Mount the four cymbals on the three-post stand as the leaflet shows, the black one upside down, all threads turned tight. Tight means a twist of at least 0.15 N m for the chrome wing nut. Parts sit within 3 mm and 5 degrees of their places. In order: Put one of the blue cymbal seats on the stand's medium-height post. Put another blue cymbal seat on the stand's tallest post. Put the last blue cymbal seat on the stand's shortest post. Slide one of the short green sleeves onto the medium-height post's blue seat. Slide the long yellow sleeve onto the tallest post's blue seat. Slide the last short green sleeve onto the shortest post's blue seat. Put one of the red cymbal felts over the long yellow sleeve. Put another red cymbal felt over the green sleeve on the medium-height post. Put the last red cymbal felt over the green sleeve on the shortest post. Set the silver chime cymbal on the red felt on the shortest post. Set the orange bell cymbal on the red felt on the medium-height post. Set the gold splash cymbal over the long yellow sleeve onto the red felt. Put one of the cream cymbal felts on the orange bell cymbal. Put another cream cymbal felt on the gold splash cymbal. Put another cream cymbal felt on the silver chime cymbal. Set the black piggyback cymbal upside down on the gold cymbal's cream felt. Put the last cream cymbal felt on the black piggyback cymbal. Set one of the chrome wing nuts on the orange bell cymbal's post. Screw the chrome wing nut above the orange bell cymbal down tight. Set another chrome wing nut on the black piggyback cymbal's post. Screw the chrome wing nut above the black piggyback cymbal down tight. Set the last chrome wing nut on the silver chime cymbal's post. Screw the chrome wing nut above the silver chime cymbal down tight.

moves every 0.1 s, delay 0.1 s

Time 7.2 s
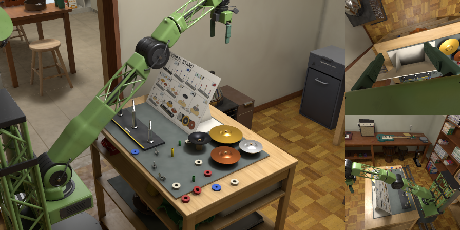C530 R559673743500600500557500418104e476670687

hold
R500499500e500499500
R500496500e500495500
R500491500e500491500
R500486500e500486500
R500483500e499482500
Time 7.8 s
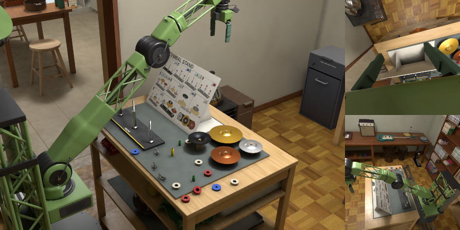C530 R559671742500600500557500418104e477666687

R500479500e503485502
R500475500e503484502
R501475501e501480501
R499475500e499477500
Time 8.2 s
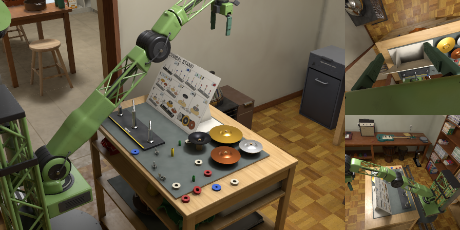C530 R559661742501600500557500418104e478658688

R501477501e499478500
R501478500e500478500
R500479500e500478500
R500477500e499478500
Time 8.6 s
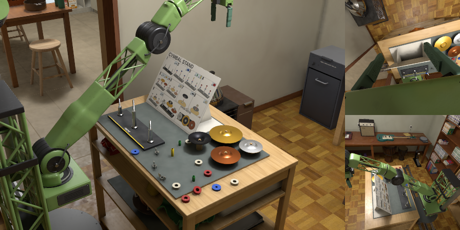C530 R559650742501600500557500418104e477648688

R500476500e499478500
R501477500e500478500
R501478501e500478500
R500477501e500478500
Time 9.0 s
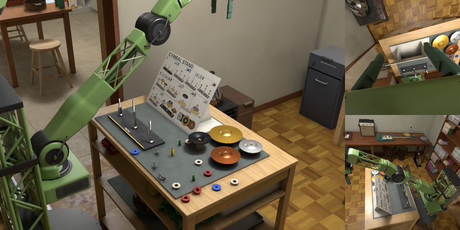C530 R559642742501600500557500418104e477641688

R500477500e499478500
R501478500e500478500
R501478500e500478500
R500477501e500478500
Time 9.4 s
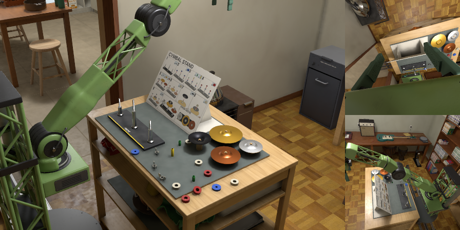C530 R559630742501600500557500418104e477628688

R500478500e500478500
R501478500e500478500
R501477500e500478500
R500477501e499478500
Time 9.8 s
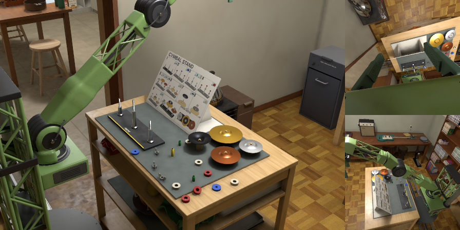C530 R559620742501600500557500418104e477618688

R500477501e499478500
R500478500e500478500
R500479500e500478500
R501483500e498475498
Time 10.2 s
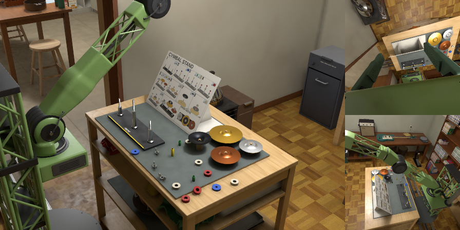C530 R558610742501600500557500418104e477608688

R501488500e496478497
R500492500e498487499
hold
hold
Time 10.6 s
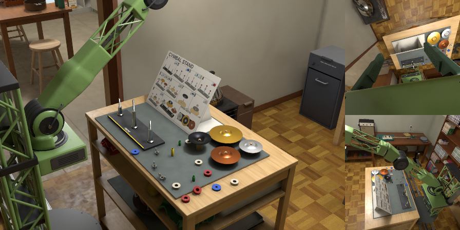C530 R559606743500600500557500418104e476602687

hold
hold
R500499500
hold
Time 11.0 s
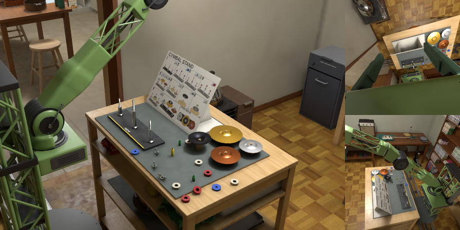C530 R559606743500600500557500418104e477602687

B500503496
B500510488
B500519478
B500527469
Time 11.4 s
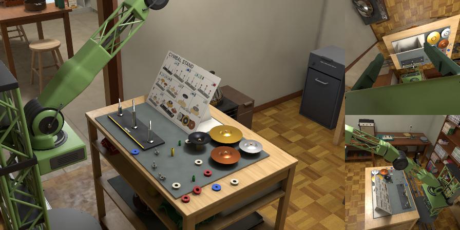C530 R560606740500600500555500416104e477602686

B499534461
B497541454
B495548447
B493553440
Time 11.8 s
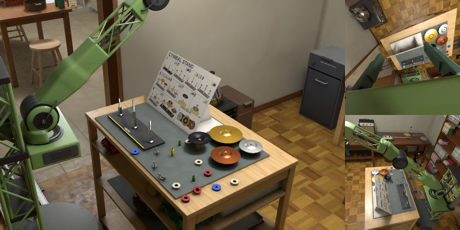C530 R567606725500600500544500410104e477602683

B490558435
B487562431
B482564429
B477564427
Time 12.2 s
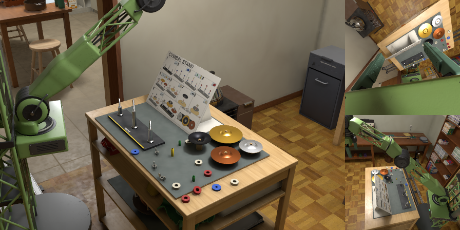C530 R569606700500600500524500403104e471602676

B475563426
B472561427
B469557430
B467553433
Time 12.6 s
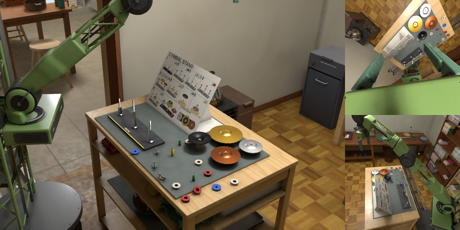C530 R558606669500600500502500400104e457602667

B467547437
B468541442
B470535448
B473528455
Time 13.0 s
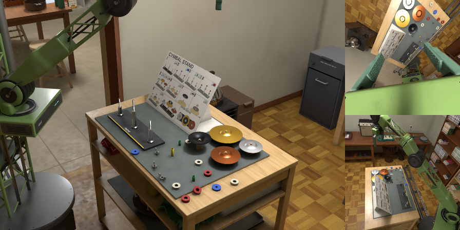C530 R540606643500600500483500401104e441602660

B478522463
B483517472
B488510481
B493505490
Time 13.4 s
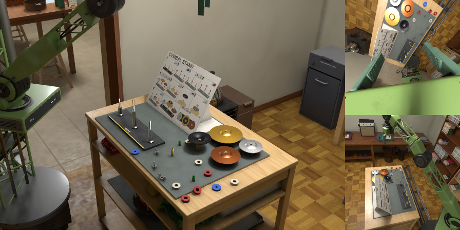C530 R527606629500600500473500404104e431602656

hold
hold
hold
hold
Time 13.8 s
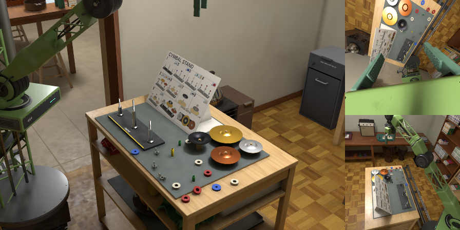C530 R525606627500600500472500404104e431602656

hold
R497506499500499500460
R493513499500499500460
R489514500500499500460
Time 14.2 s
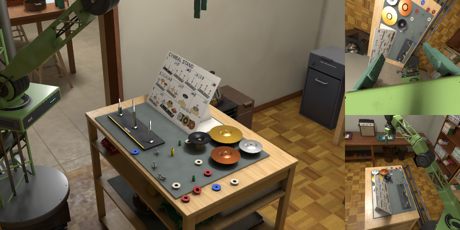C530 R524608627500600500472500404088e424595658

R489522499500498500460
R486528497500498500500
R482526498500498499500
R481534498500497499500
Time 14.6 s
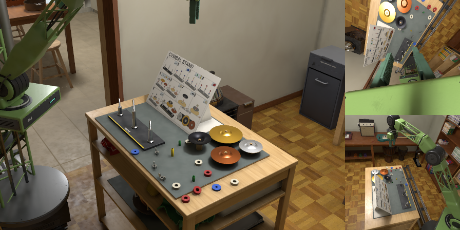C530 R518620626500600500475500403048e410581660

R477541497500496500500
R474544496500496500500
R473550497500496500500
R471553497500495500500
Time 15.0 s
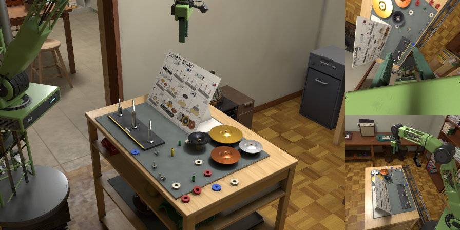C530 R507640625500600500481500402048e398571662

R470553496500495500500
R471553496500496500500
R471553496500496500500
R470553497500495500500
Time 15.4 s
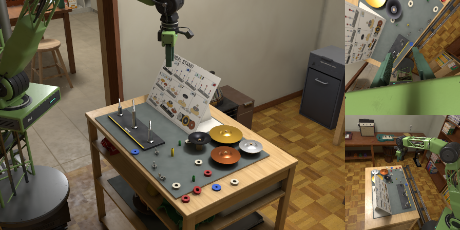C530 R494664623500600500488500401048e390567662

R470553497500495500500
R471553496500496500500
R471554496500496500500
R470554497500495500500
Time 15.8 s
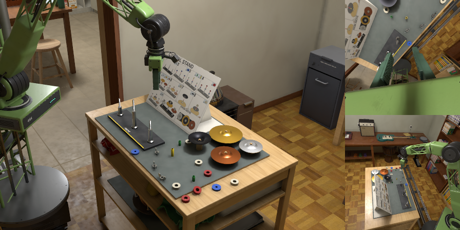C530 R480689621500600500495500400048e388566659

R470553497499495500500
R471553496499496501500
R472553496500496501500
R475555496500496500500
